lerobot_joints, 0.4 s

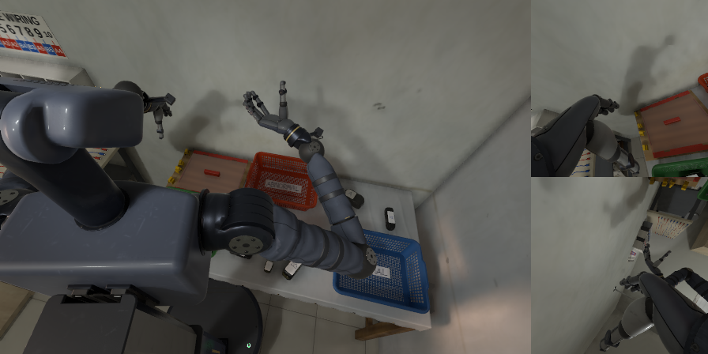R joints -10 54 14 126 -34 23 -59, 488 -268 1346, 54 30 79, 37 75 -54, 96, tips 15 -12 123, 21 106 124, 4 106 125, -13 107 122, -28 104 102. L joints 66 30 -58 113 41 -102 63, 541 93 1167, 0 0 -100, -100 0 0, 96, tips 15 12 123, 21 -106 124, 4 -106 125, -13 -107 122, -28 -104 102. Torso joints 839. Base. Camera -150 -250 1780, 60 -2 -80, -1 -100 2
{"right_j1.pos": -9.6, "right_j2.pos": 54.2, "right_j3.pos": 13.8, "right_j4.pos": 126.2, "right_j5.pos": -34.2, "right_j6.pos": 22.5, "right_j7.pos": -58.7, "right_grip.pos": 100, "right_thumb_x.pos": 15.0, "right_thumb_y.pos": -12.1, "right_thumb_z.pos": 123.1, "right_index_x.pos": 21.1, "right_index_y.pos": 105.7, "right_index_z.pos": 124.2, "right_middle_x.pos": 4.0, "right_middle_y.pos": 106.4, "right_middle_z.pos": 125.3, "right_ring_x.pos": -12.5, "right_ring_y.pos": 106.8, "right_ring_z.pos": 121.6, "right_little_x.pos": -28.2, "right_little_y.pos": 104.4, "right_little_z.pos": 102.2, "left_j1.pos": 66.5, "left_j2.pos": 29.9, "left_j3.pos": -57.6, "left_j4.pos": 113.3, "left_j5.pos": 41.5, "left_j6.pos": -101.8, "left_j7.pos": 62.7, "left_grip.pos": 100, "left_thumb_x.pos": 15.0, "left_thumb_y.pos": 12.0, "left_thumb_z.pos": 123.1, "left_index_x.pos": 21.1, "left_index_y.pos": -105.6, "left_index_z.pos": 124.2, "left_middle_x.pos": 4.0, "left_middle_y.pos": -106.2, "left_middle_z.pos": 125.3, "left_ring_x.pos": -12.6, "left_ring_y.pos": -106.9, "left_ring_z.pos": 121.5, "left_little_x.pos": -28.1, "left_little_y.pos": -104.4, "left_little_z.pos": 102.2, "t1.pos": 838.9, "forward.pos": 0.0, "left.pos": 0.0, "turn_left.pos": 0.0}

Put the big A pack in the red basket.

{"right_j1.pos": -23.3, "right_j2.pos": 50.6, "right_j3.pos": 22.6, "right_j4.pos": 125.0, "right_j5.pos": -6.3, "right_j6.pos": -0.8, "right_j7.pos": -28.5, "right_grip.pos": 100, "right_thumb_x.pos": 14.9, "right_thumb_y.pos": -12.0, "right_thumb_z.pos": 123.1, "right_index_x.pos": 21.1, "right_index_y.pos": 105.6, "right_index_z.pos": 124.3, "right_middle_x.pos": 3.9, "right_middle_y.pos": 106.3, "right_middle_z.pos": 125.3, "right_ring_x.pos": -12.6, "right_ring_y.pos": 106.7, "right_ring_z.pos": 121.6, "right_little_x.pos": -28.2, "right_little_y.pos": 104.3, "right_little_z.pos": 102.2, "left_j1.pos": 66.5, "left_j2.pos": 29.8, "left_j3.pos": -57.6, "left_j4.pos": 113.3, "left_j5.pos": 41.5, "left_j6.pos": -101.8, "left_j7.pos": 62.7, "left_grip.pos": 100, "left_thumb_x.pos": 15.0, "left_thumb_y.pos": 12.0, "left_thumb_z.pos": 123.1, "left_index_x.pos": 21.1, "left_index_y.pos": -105.6, "left_index_z.pos": 124.2, "left_middle_x.pos": 4.0, "left_middle_y.pos": -106.2, "left_middle_z.pos": 125.3, "left_ring_x.pos": -12.6, "left_ring_y.pos": -106.9, "left_ring_z.pos": 121.5, "left_little_x.pos": -28.2, "left_little_y.pos": -104.4, "left_little_z.pos": 102.2, "t1.pos": 839.0, "forward.pos": 0.2, "left.pos": 0.0, "turn_left.pos": 0.0}
